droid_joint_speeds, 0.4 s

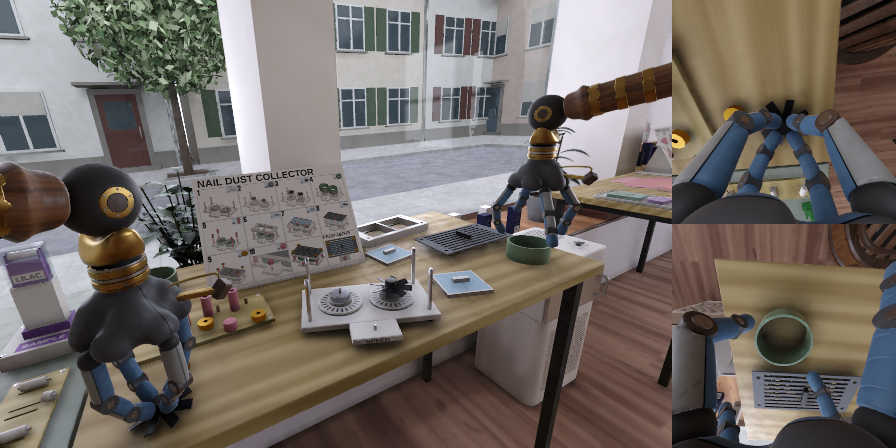R joints 101 72 -112 108 65 -76 -31, 435 -604 83, 0 0 -100, 71 70 0, 116, tips 0 -68 179, 146 0 157, 0 68 179, -143 0 160. L joints 74 64 -125 122 49 -78 95, 445 274 26, 0 0 -100, -83 -56 0, 17, tips 0 18 178, 18 0 178, 0 -18 178, -18 0 178. Torso joints 480. Base. Camera 8 219 378, 83 -47 -31, -51 -86 -6

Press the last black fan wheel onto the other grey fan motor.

[0.00, 0.00, 0.00, 0.00, 0.00, 0.00, 0.00, 0.40, 0.000, 0.000, 0.000, 0.000, 0.000, 0.000, 0.000, 0.000, 0.000, 0.000, 0.000, 0.000, -0.01, 0.04, 0.06, 0.09, 0.06, -0.07, 0.04, 0.99, 0.000, 0.000, 0.000, 0.000, 0.000, 0.000, 0.000, -0.003, 0.002, 0.000, 0.000, 0.000, 0.003, 0.000, 0.000, 0.000]
